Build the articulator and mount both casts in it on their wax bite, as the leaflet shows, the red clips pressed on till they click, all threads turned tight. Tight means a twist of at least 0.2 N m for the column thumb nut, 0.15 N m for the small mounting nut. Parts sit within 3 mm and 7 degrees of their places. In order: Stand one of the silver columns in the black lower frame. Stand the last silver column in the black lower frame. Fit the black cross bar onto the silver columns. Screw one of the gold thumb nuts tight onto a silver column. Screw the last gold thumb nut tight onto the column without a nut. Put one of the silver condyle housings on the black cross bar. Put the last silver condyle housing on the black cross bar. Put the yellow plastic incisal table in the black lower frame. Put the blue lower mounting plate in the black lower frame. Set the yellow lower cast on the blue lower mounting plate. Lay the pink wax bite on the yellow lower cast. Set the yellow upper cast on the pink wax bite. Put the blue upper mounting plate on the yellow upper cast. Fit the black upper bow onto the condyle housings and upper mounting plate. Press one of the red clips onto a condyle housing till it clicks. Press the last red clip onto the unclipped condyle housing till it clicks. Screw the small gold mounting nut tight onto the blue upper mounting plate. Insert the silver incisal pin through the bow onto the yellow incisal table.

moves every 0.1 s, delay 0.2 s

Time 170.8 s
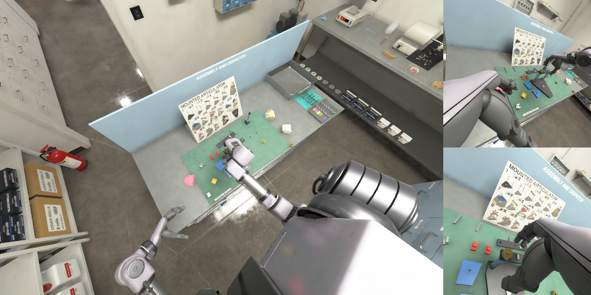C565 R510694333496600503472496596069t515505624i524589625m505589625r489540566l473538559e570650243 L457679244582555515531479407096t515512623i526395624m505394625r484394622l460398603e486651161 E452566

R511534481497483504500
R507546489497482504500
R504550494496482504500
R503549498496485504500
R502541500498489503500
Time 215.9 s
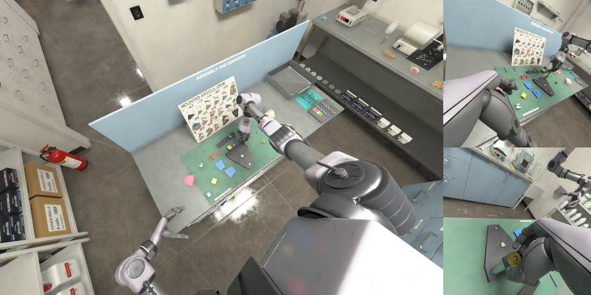C565 R538703363498600497475496403036t515521624i523572625m505572625r489540566l473538559e560629318 L457679244582555515531479407096t515512623i526395624m505394625r484394622l460398603e486651161 E452566

Ri500501500
Rt500503500i500497500m500497500
Rt500507500i499494500m500493500
Rt500510500i499490500m500490500
Rt500501500i500500501m500499500
Rt501506498i500498499m500498499r500500499l500500499
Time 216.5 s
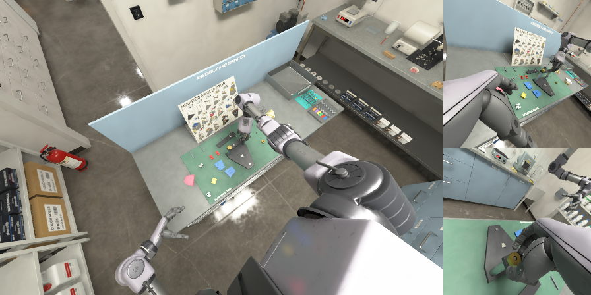C565 R537703363499600496476496403031t515524624i523570625m505569625r489540566l473538559e559629318 L457679244582555515531479407096t515512623i526395624m505394625r484394622l460398603e486651161 E452566

Rt501512497i500496499m500496498r500500497l500500497
Rt501518495i499491497m500492497
Rr500500497
R500500499t502515496m500493498r500500497l500500498
Rl500500498
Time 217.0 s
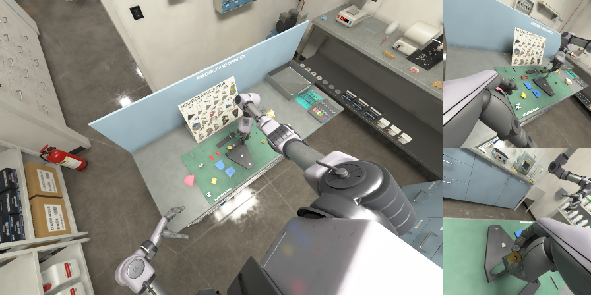C565 R538703363499600496476496403019t515530624i522564625m505564624r489540563l473538557e558629318 L457679244582555515531479407096t515512623i526395624m505394625r484394622l460398603e486651161 E452566

Rm500494498r500500497l500500498
Rt502516495r500501497l500501498
R500500499500506500500l500501498
R500500499500514500500r500501497l500501498
R500500498501528500500
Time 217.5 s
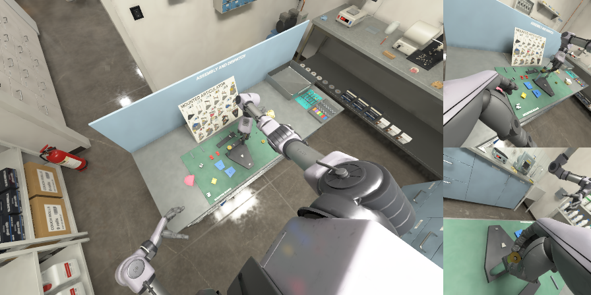C565 R537703363499600496476496403019t515530624i522564624m505563624r489541559l473538554e559629318 L457679244582555515531479407096t515512623i526395624m505394625r484394622l460398603e486651161 E452566

R499500497501544500500
R499499496500554500500r500501499l500501499
R499499496499558501500
R498499497500558502500
R498499498500558502500
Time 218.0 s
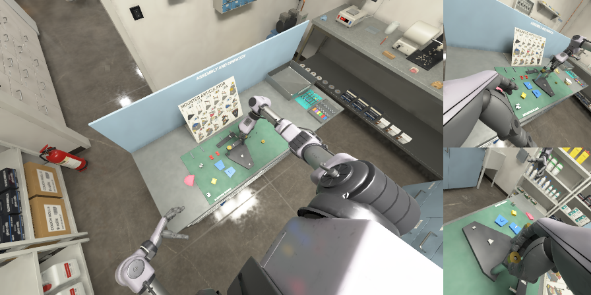C565 R537703363499600498421498439019t514530624i522564624m505563624r488542556l472539552e580630312 L457679244582555515531479407096t515512623i526395624m505394625r484394622l460398603e486651161 E452566

R497499498500554502500
R496499498501550502500
R496498499501547501500
R497498500501545502500
R498500501502546502500t504516495l500501499
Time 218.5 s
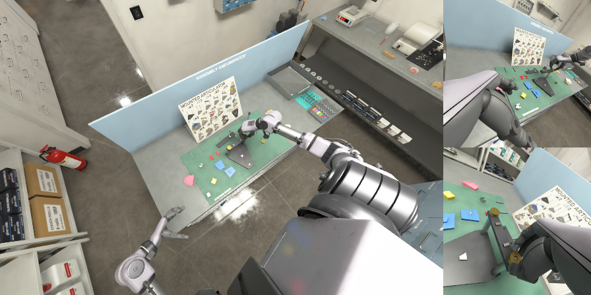C565 R537703363498600500405498530019t514530624i522564624m505564624r488543556l472540551e606626298 L457679244582555515531479407096t515512623i526395624m505394625r484394622l460398603e486651161 E452566

R498500501502548501500
R498500501501551500500
R498500501501555500500
R498500500502557500500
R498500500502557499500
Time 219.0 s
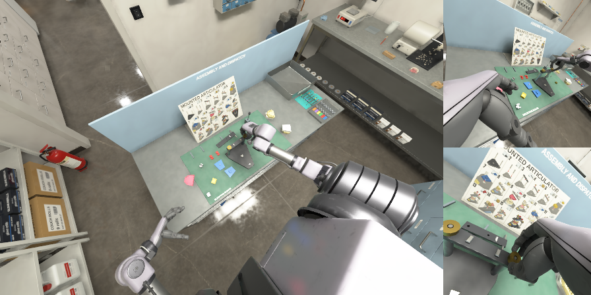C565 R537703363498600502461498592019t515530624i522565624m505564624r488543556l472541551e601638280 L457679244582555515531479407096t515512623i526395624m505394625r484394622l460398603e486651161 E452566

R498500500501558499500
R498500501500557499500
R499500501500558499500
R499500501500551499500
R500501501500536499500
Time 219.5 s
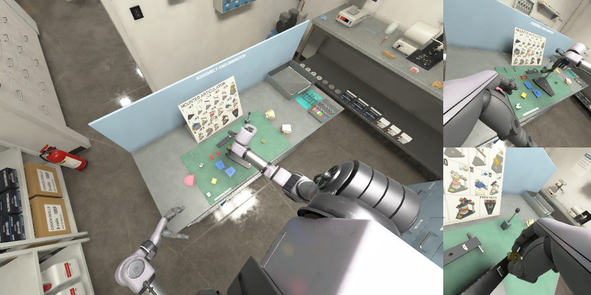C565 R537703363501600503547497588019t515531623i522565624m505564624r488543556l472541550e574650274 L457679244582555515531479407096t515512623i526395624m505394625r484394622l460398603e486651161 E452566

R500501501500522499500
R500501501500510499500
hold
hold
Rt502511497i500494499m500495498
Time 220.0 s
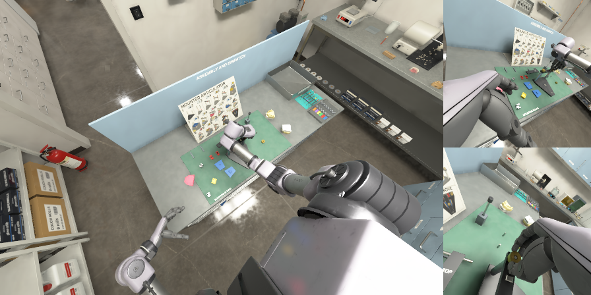C565 R537703364503600502588496548019t515531623i522565624m505564624r488543556l472541550e558649282 L457679244582555515531479407096t515512623i526395624m505394625r484394622l460398603e486651161 E452566

Rt501504499i500498499m500498499
Rt500499500i500501500m500501500
hold
Rt500499500i500501500m500501500
Ri500501500m500501500
Rt500497500i500503500m500503500
Rt500494500i500505500m500506500r500499503l500499502
Rt500493501i500505501m500506501r500498506l501498505
Rt500495501r500498508l501498506
Ri500501501l501498506
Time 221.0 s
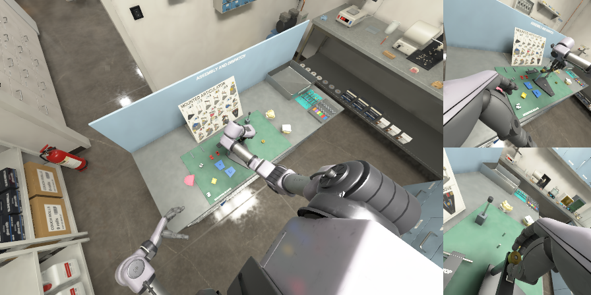C565 R537704364503600502588496548028t515526624i522569624m505568624r488542556l472540551e558649282 L457679244582555515531479407096t515512623i526395624m505394625r484394622l460398603e486651161 E452566

Rr500500504l500499504
R500500500500499500500
R500500499500492500500r500500502l500500501
R500499499500481500500l500500501
R500499498500465500500
